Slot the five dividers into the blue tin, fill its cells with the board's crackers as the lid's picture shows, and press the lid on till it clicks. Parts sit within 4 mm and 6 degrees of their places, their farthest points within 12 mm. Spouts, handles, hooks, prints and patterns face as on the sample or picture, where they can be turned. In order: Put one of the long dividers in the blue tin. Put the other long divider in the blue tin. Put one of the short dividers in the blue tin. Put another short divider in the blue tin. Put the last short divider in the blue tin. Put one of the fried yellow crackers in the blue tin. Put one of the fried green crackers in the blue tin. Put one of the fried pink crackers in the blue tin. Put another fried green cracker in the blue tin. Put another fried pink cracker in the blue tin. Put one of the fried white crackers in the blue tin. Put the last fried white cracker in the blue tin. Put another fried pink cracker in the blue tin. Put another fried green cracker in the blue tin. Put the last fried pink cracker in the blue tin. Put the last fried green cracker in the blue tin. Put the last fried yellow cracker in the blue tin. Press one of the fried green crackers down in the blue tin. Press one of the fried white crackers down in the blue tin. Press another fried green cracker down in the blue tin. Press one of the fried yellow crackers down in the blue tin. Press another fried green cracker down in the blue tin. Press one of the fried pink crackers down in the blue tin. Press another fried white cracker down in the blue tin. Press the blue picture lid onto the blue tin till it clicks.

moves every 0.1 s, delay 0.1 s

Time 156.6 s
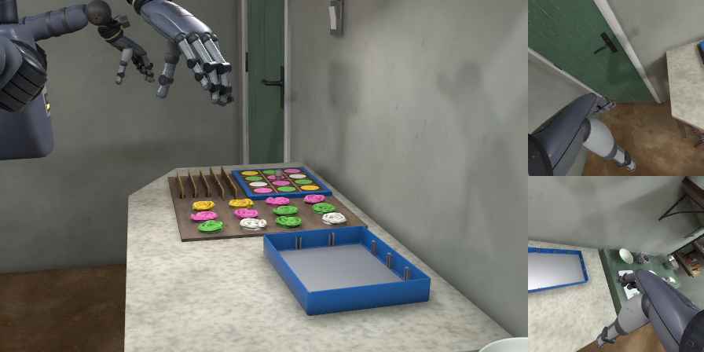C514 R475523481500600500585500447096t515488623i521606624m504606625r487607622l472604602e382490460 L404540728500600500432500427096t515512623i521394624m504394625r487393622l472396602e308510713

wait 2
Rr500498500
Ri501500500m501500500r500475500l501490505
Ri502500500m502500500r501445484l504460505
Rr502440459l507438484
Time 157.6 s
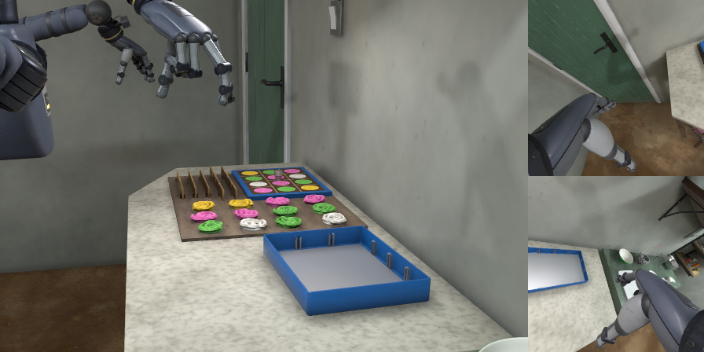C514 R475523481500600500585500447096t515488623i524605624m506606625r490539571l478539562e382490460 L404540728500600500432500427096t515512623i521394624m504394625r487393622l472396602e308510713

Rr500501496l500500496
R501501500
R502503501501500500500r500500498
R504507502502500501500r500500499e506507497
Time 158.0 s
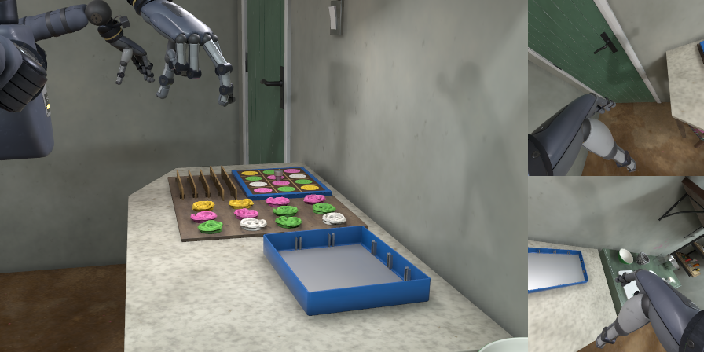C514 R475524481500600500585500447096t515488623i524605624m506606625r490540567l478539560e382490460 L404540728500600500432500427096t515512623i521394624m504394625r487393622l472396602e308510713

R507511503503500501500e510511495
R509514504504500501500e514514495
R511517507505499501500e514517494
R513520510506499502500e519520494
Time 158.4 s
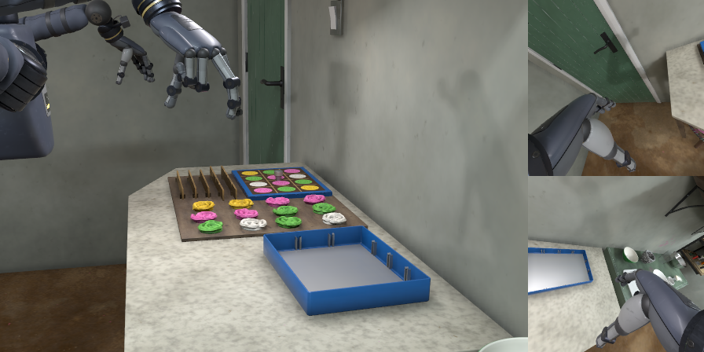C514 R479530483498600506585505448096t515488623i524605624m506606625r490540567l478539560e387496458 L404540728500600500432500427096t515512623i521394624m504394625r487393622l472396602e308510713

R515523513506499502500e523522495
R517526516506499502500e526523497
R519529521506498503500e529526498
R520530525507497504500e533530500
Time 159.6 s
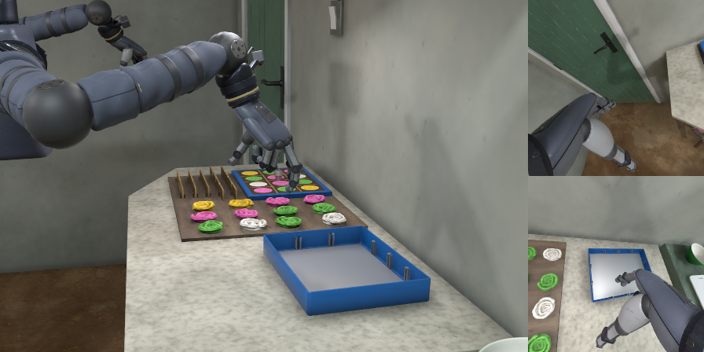C514 R502566532478593528590531468096t515488623i524605624m506606625r490540567l478539560e434531470 L404540728500600500432500427096t515512623i521394624m504394625r487393622l472396602e308510713

R506520571500492502500e541518540
R502515574499491500500e539515544
R497512575499491499500e536512548
R493509574498490499500e532509549
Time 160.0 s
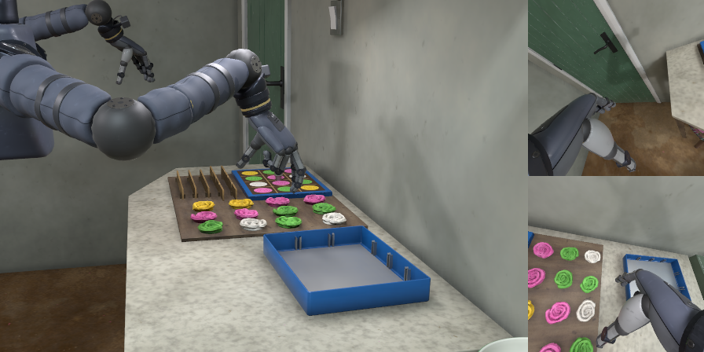C514 R503573564473593524593532480096t515488623i524605624m506606625r490540567l478539560e452538489 L404540728500600500432500427096t515512623i521394624m504394625r487393622l472396602e308510713

R490506573498490498500e529505553
R486503571497490497500e525502554
R482501568497491495500e520500553
R480499565497491494500e516497553
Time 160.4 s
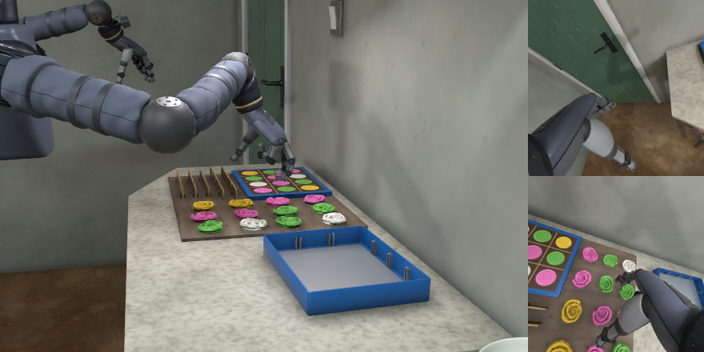C514 R497575595474595515596527492096t515488623i524605624m506606625r490540567l478539560e463539513 L404540728500600500432500427096t515512623i521394624m504394625r487393622l472396602e308510713

R478498561497491494500e512495552
R476497556496491494500e508494549
R475496551497492493500e505492547
R475496546497493492500e502492544
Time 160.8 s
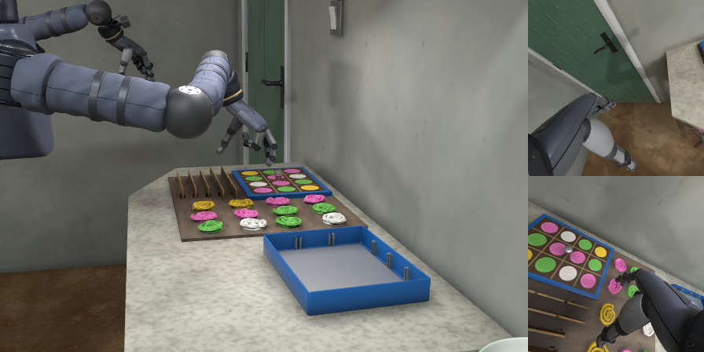C514 R487574619482598507598518504096t515488623i524605624m506606625r490540567l478539560e467537535 L404540728500600500432500427096t515512623i521394624m504394625r487393622l472396602e308510713

R475495541497493492500e500491539
R476495537498493493500e498491536
R478496532499494494500e496494533
R481496527499495494500e496493527
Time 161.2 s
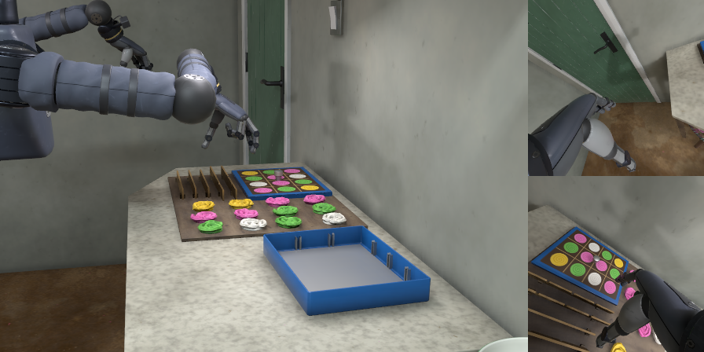C514 R477572636492600502599508513096t515488623i524605624m506606625r490540567l478539560e466533551 L404540728500600500432500427096t515512623i521394624m504394625r487393622l472396602e308510713

R483497521499496495500
R486497517499497496500
R489497513499498497500
R493498508500498498500
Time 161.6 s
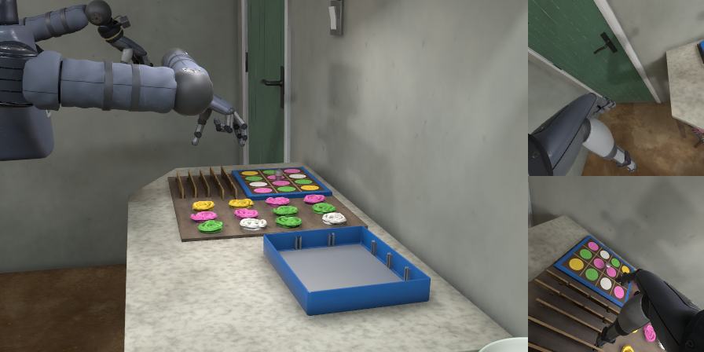C514 R471571643499600500598501518096t515488623i524605624m506606625r490540567l478539560e464531560 L404540728500600500432500427096t515512623i521394624m504394625r487393622l472396602e308511713

R496500504
R498500501500500499500
hold
R500500500
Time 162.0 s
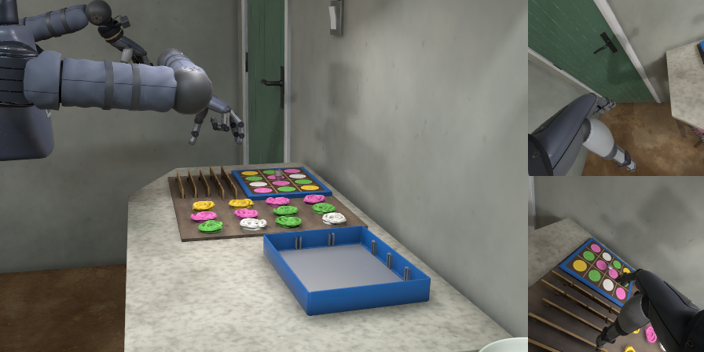C514 R470571645500600500598500519096t515488623i524605624m506606625r490540567l478539560e464531561 L404540728500600500432500427096t515512623i521394624m504394625r487393622l472396602e308511713

hold
R500501500t500505501i500492501m500495500
R500506499t500512501i500485501m500488500
R500512499500499500500i500486501m500488500
R500520500t500513500i500489500m500488500e500507496
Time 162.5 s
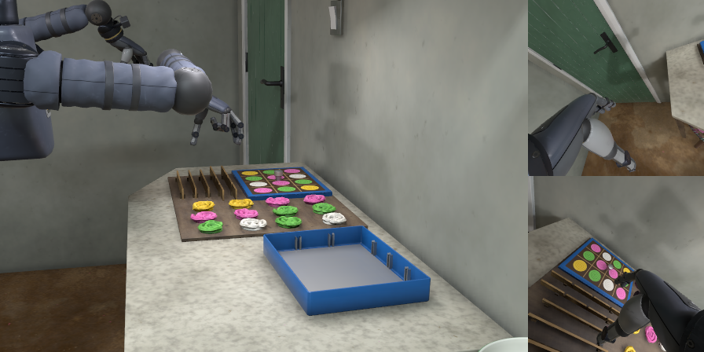C514 R470573645500600500598500519085t515496624i524594626m506598625r490540567l478539560e464533561 L404540728500600500432500427096t515512623i521394624m504394625r487393622l472396602e308511713

R500526500t500513500i500489500m500488500
R500528500t500514500i500489500m500488500
R500526500t500513500i500489500m500488500
R500519500t500511500i500488500m500488500
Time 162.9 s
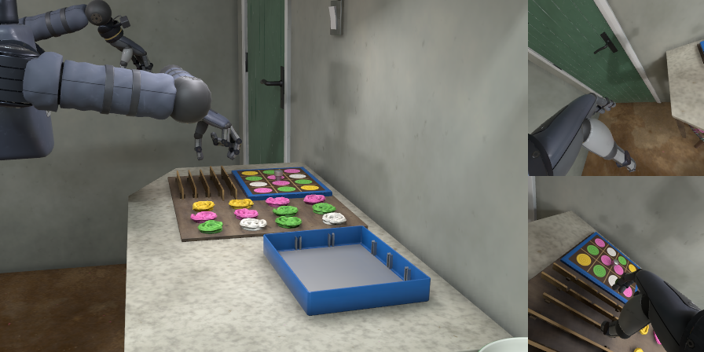C514 R470584645500600500598500519056t515511624i524580626m506584625r490540567l478539560e463538560 L404540728500600500432500427096t515512623i521394624m504394625r487393622l472396602e308510713

R500512499t500510500i500487500m500488500
R500506499t500509500i500488500m501488500
Rt500509500i500494500m501489500
Rt500508500i500496500m500495500
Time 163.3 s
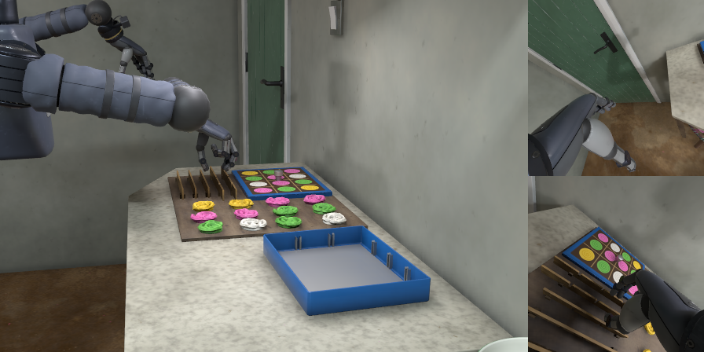C514 R470588645500600500598500519029t515523624i524566626m506569626r490540567l478539560e463540560 L404540728500600500432500427096t515512623i521394624m504394625r487393622l472396602e308510713

Rt500503500m500496500
Rm500499500
R501503501t500504499i499497499m500496499r500500499l501501499
R501508502t500502500i500500499m500499500l501500500
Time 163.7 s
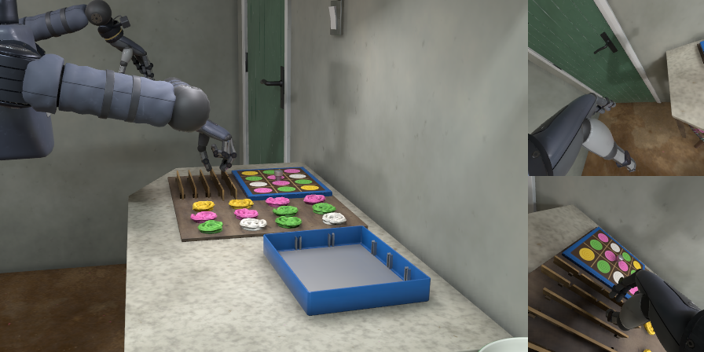C514 R470589645500600500598500519020t515528624i524563626m507564626r490540567l478539560e463540560 L404540728500600500432500427096t515512623i521394624m504394625r487393622l472396602e308510713

R501514503i500501500
R501517503501500501500m500501500
R500517502m500501500
R500514500500500500500e499503500
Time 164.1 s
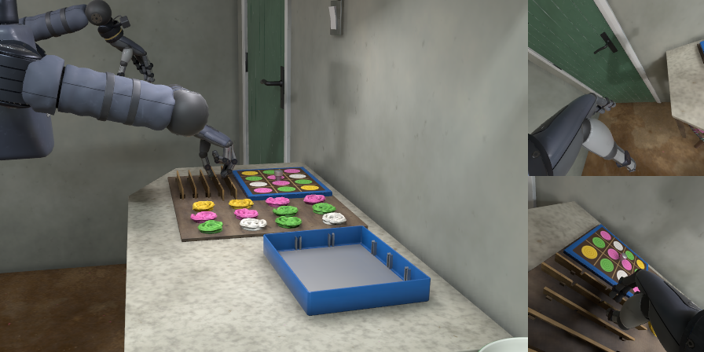C514 R471595646499600500598501519018t515530624i524564626m506563625r490540566l479539560e461544561 L404540728500600500432500427096t515512623i521394624m504394625r487393622l472396602e308510713

R500509500
hold
Rt500505500i500494500m500497501
hold
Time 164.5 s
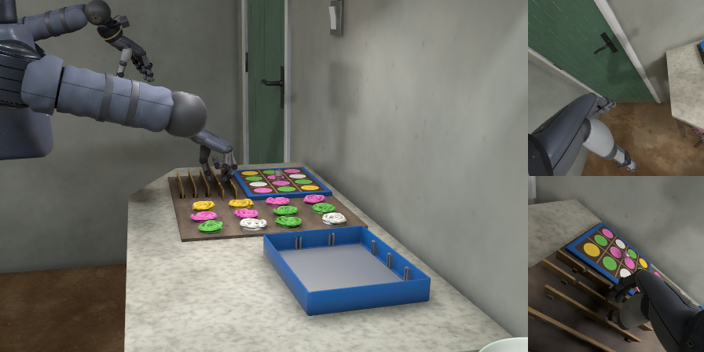C514 R471597646501600501598499519017t515530624i524564626m506561624r490540566l479539560e461543561 L404540728500600500432500427096t515512623i521394624m504394625r487393622l472396602e308510713

Rt500505500i500494500m500497501
Rt500505500i500493500m500497501
Rt500504500i500494500m500497501
Rt500505500i500494499m500496500
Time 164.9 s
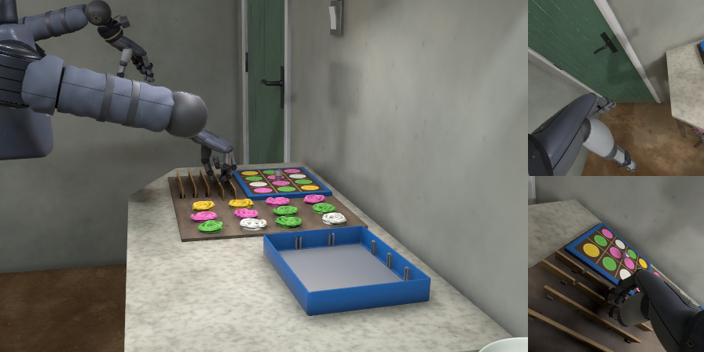C514 R471597646501600501598499519004t515537624i524555626m506556625r490540566l479539560e461543561 L404540728500600500432500427096t515512623i521394624m504394625r487393622l472396602e308510713

Rt499500500i500497499m500496501
Rt500504498i499496498m500499499
Rt501511496i498494498m500497498r500501498l500501498
Rt502519493i498492497m499495496r500500497l500500497
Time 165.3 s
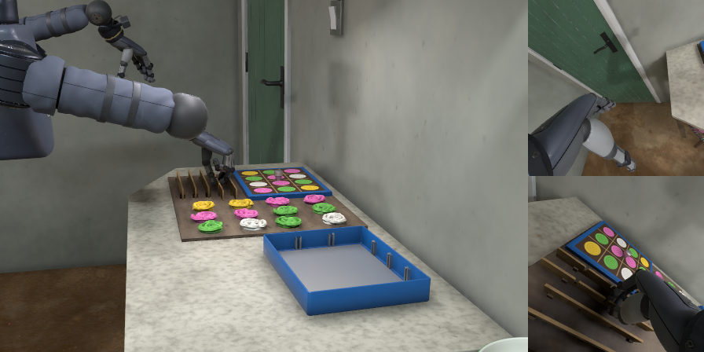C514 R471598646500600500598500519001t515537625i524553625m506553625r490540566l479539560e461544561 L404540728500600500432500427096t515512623i521394624m504394625r487393622l472396602e308510713

Ri498491497m499494497r500500497l501500497
Rr500500497l501500497
R500495500i497490496m500494497r500500497
R499488500r500500497l500500498
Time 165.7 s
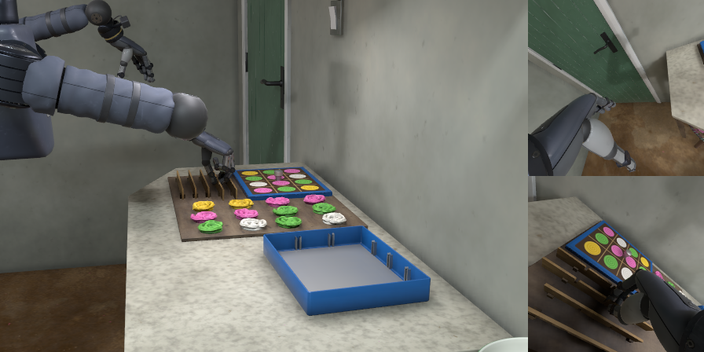C514 R471598646500600500598500519000t515539624i525553626m506553625r490540562l479539556e461543561 L404540728500600500432500427096t515512623i521394624m504394625r487393622l472396602e308510713

R500477498r500500497l500500498
R502467496
R507464486r500501497l500501498
R514467472e511481473
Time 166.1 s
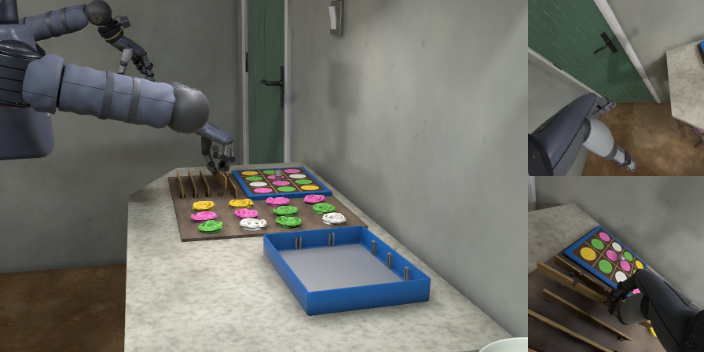C514 R471587645500600500598500519000t515539624i524552626m506553625r490540559l479539553e463538558 L404540728500600500432500427096t515512623i521394624m504394625r487393622l472396602e308510713

R520476461e512483460
R523485455499499500500r499501499l500501499
R524493453
R524497453
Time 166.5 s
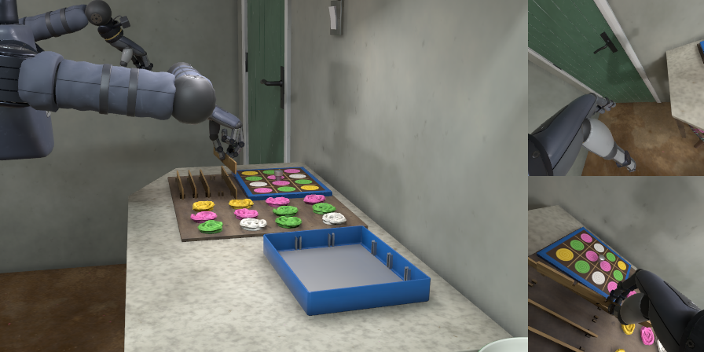C514 R480578627500600500598500520000t515539624i524552626m506554625r490541557l478541552e467533539 L404540728500600500432500427096t515512623i521394624m504394625r487393622l472396602e308510713

R524500452r500501499l500501499
R524500452499499500500e496495451
R524500452
R524499452
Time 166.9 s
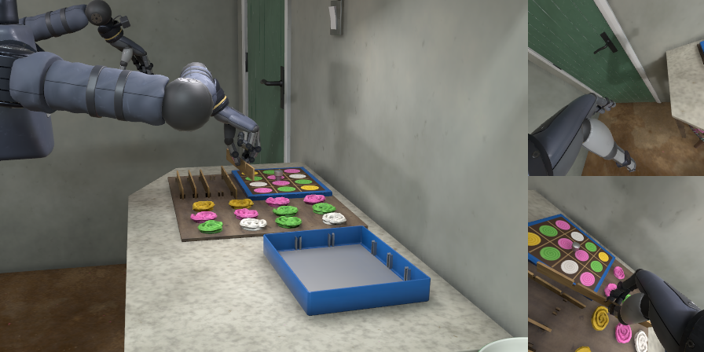C514 R491577607500600499598500521000t515539624i524552626m506554625r490542556l478542551e466532518 L404540728500600500432500427096t515512623i521394624m504394625r487393622l472396602e308511713

R524500452499500500500
R524500453e485496458
R524501453e484494462
R524500452499499500500e482495463
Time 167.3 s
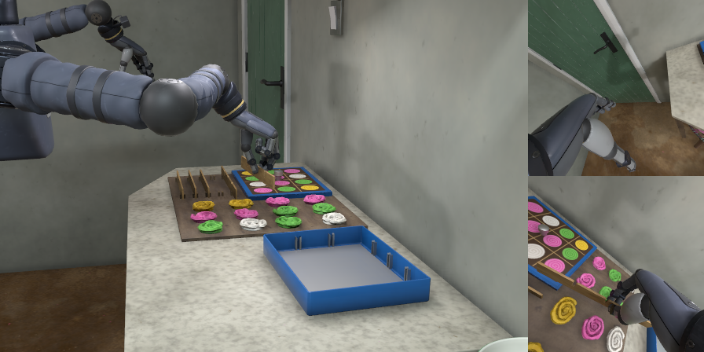C514 R501577586500600498598500521000t515539624i524552626m506553625r490542556l478542551e459531500 L404540728500600500432500427096t515512623i521394624m504394625r487393622l472396602e308510713

R524500452e481495465
R525500453
R525500453
R524500452499500499500
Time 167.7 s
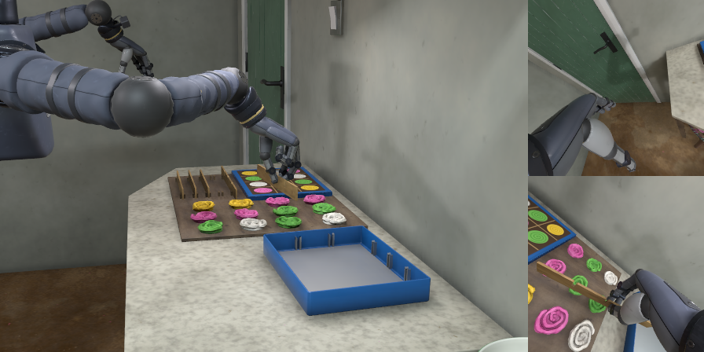C514 R512577565500600497597501522000t515539624i524552626m506554625r490542556l478542551e451529486 L404540728500600500432500427096t515512623i521394624m504394625r487393622l472396602e308510713

R524500452499499499500t503517494r500501500
R524500453
R524500453
R524500452e489493488
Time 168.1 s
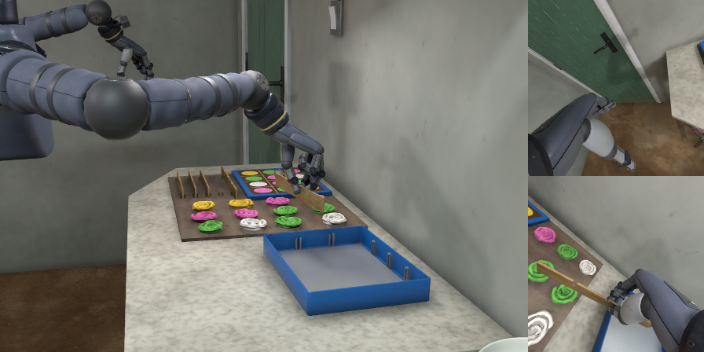C514 R522578544501600497597500523000t515539624i524552626m506554625r490543556l478542551e444528478 L404540728500600500432500427096t515512623i521394624m504394625r487393622l472396602e308510713

R524500452e490495490
R524501453499499499500e493497493
R524504453e497501497
R524506453e499502499
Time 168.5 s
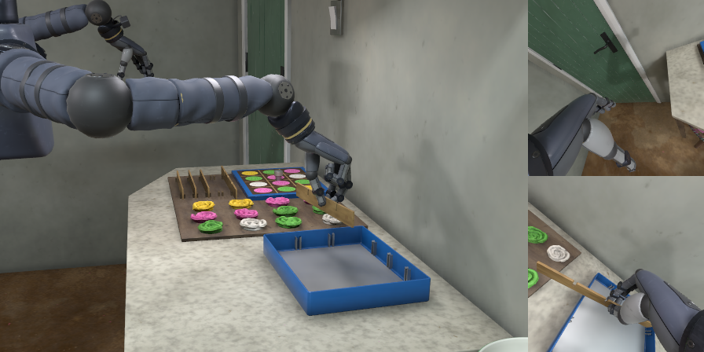C514 R533578524501600496597500524000t515539624i524552626m506554625r490543556l478542551e441527475 L404540728500600500432500427096t515512623i521394624m504394625r487393622l472396602e308510713

R521510458
R518513464
R513514476499499499500
R507514487
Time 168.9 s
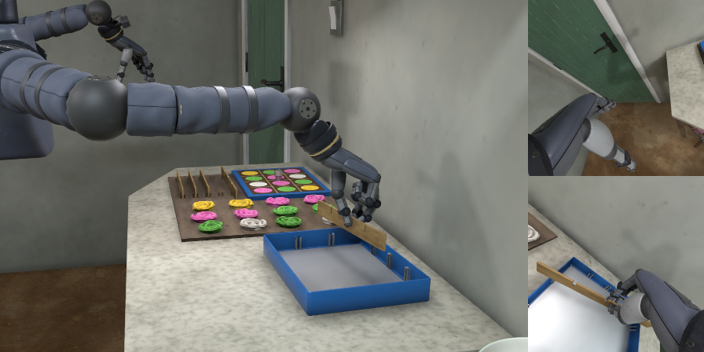C514 R541583506501600496597500524000t515539624i524552626m506554625r490543556l478542551e442529476 L404540728500600500432500427096t515512623i521394624m504394625r487393622l472396602e308510713

R502510495
hold
R500501500
hold
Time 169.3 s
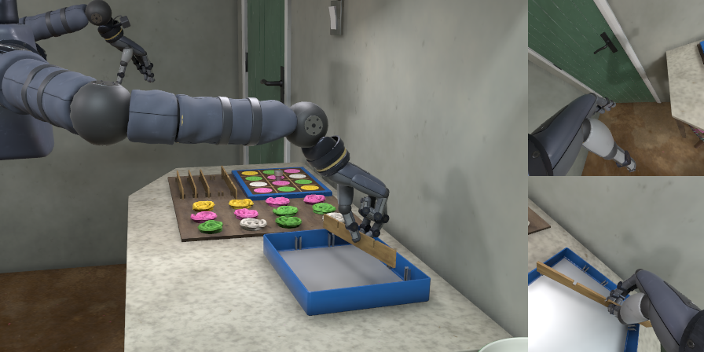C514 R543586504502600495597499525000t515539624i524552626m506554625r490543556l478542551e443530477 L404540728500600500432500427096t515512623i521394624m504394625r487393622l472396602e308510713

R500500500
R500500500500501500500
R500500500501502500500
R501501501501503499500
R501501501501503499500t504517493
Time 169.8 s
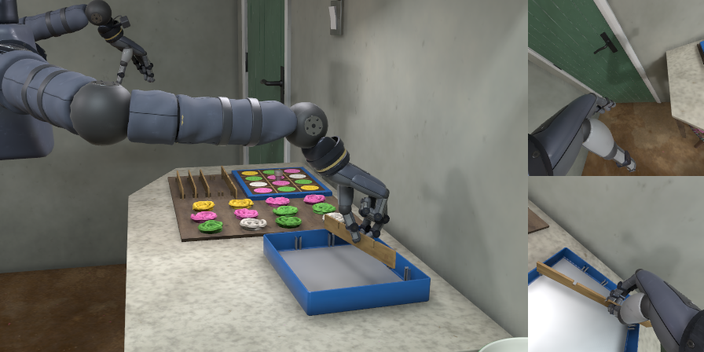C514 R543586504502600496597499523000t515539624i524552626m506554625r490543556l478542551e443530477 L404540728500600500432500427096t515512623i521394624m504394625r487393622l472396602e308510713

R501502500501503499500
R501502500501503499500
R501503500501503499500
R500505500
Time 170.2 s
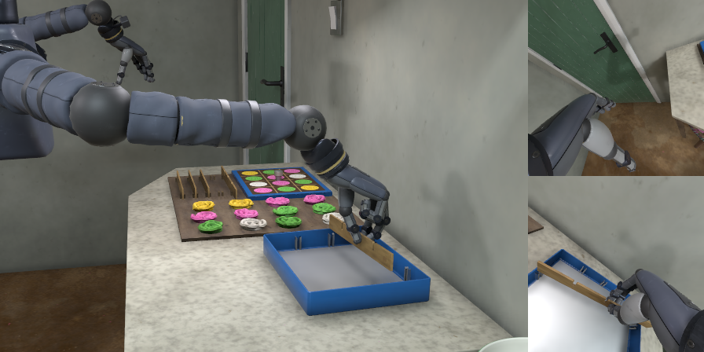C514 R543587505503600497598497518000t515539624i524552626m506554625r490543556l478542551e442530477 L404540728500600500432500427096t515512623i521394624m504394625r487393622l472396602e308510713

R500507501
R500506503501500500500
R500505502502500500500
R500504500503500501500
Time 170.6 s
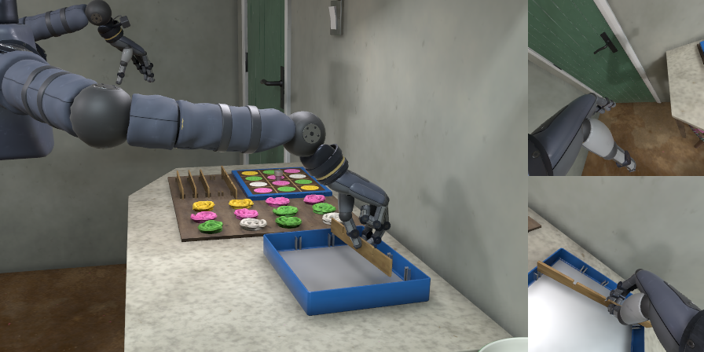C514 R543590505504600498598497517000t515539624i524552626m506554625r490543556l478542551e442531477 L404540728500600500432500427096t515512623i521394624m504394625r487393622l472396602e308510713

R500505499503500501500
R500506499503500500500
R500507499
R500507499
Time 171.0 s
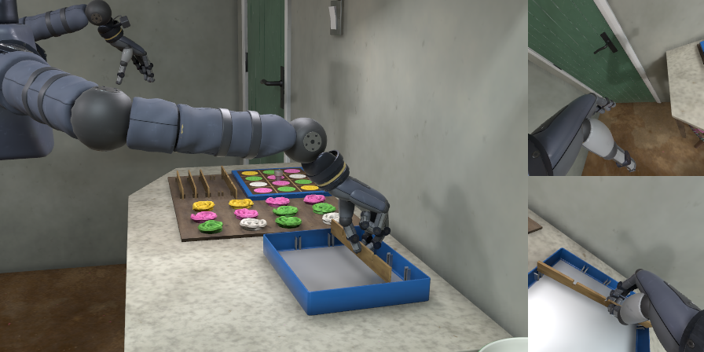C514 R543592505503600503598497517000t515539624i524552626m506554625r490543556l478542551e442532477 L404540728500600500432500427096t515512623i521394624m504394625r487393622l472396602e308510713

R500505500
hold
hold
R499501499
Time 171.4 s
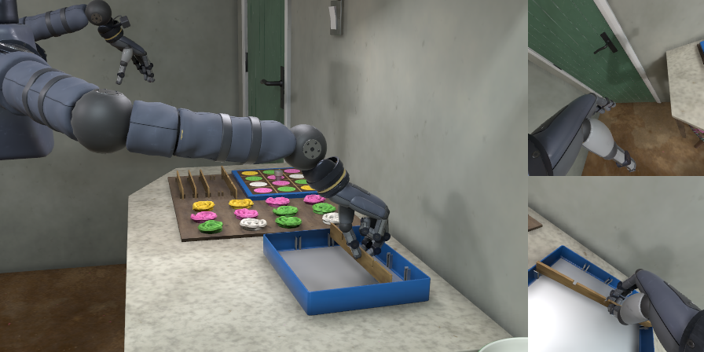C514 R543594505503600503598497517000t515539624i524552626m506554625r490543556l478542551e443533477 L404540728500600500432500427096t515512623i521394624m504394625r487393622l472396602e308510713

R499505499
R500510500
R500512501
R500511500
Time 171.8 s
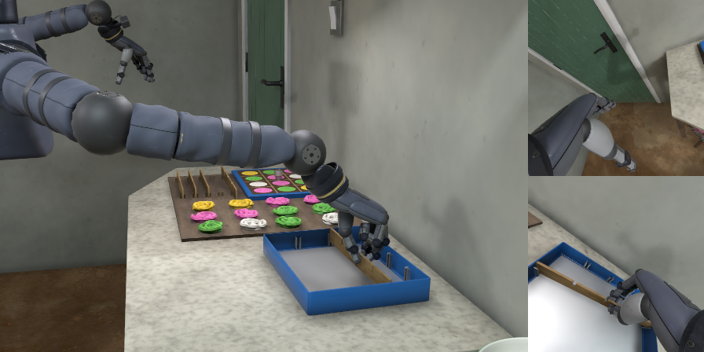C514 R543598505503600503598497517000t515539624i524552626m506554625r490543556l478542551e443534478 L404540728500600500432500427096t515512623i521394624m504394625r487393622l472396602e308510713

R499507500
R499502500t503513495i498493497m499495497
R499501500499500500500t501504499i499498499m500498499
Rt500499500i500501500m500501500
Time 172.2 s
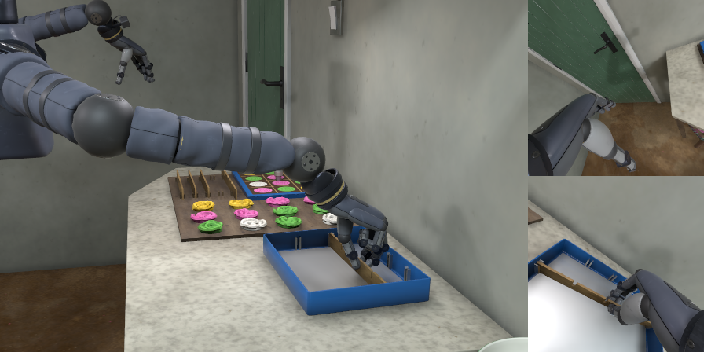C514 R543599505503600502598496517000t515539624i524552626m506554625r490543556l478542551e443535478 L404540728500600500432500427096t515512623i521394624m504394625r487393622l472396602e308510713

Rt500498500i500502500m500502500
Rt500497500i500503500m500503500
Rt500496500i500504500m500504500
Rt500493500i500510500m500507500r500498503l500498504
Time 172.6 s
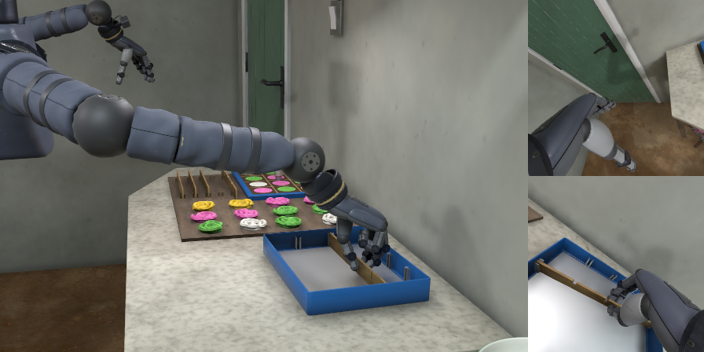C514 R543600505503600502598497517006t515535624i524556626m506557625r490543556l478542551e443535478 L404540728500600500432500427096t515512623i521394624m504394625r487393622l472396602e308510713

Rt500495500i500508500r500498506l500499503
Rr500499505l501498506
Rr500500503l501500503
Ri499500500r500500502l500500503
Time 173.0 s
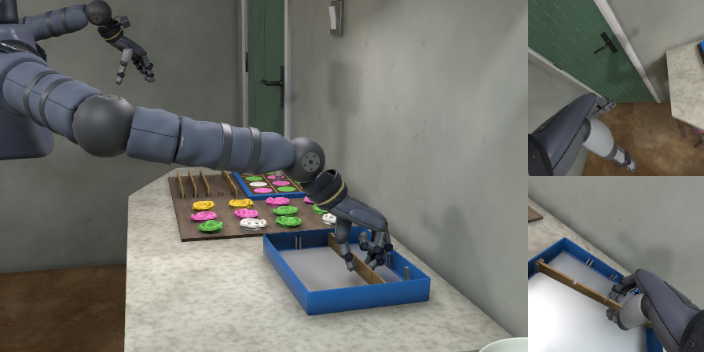C514 R543599505503600502598497517018t515530624i524563626m506563625r490541562l479540556e443535478 L404540728500600500432500427096t515512623i521394624m504394625r487393622l472396602e308510713

Rr500500502l500500502
Rr500500502
Rr500500502
Rr500500502l500500501
R500499500
R500492500r500499501
R500483500r500499501l501499501
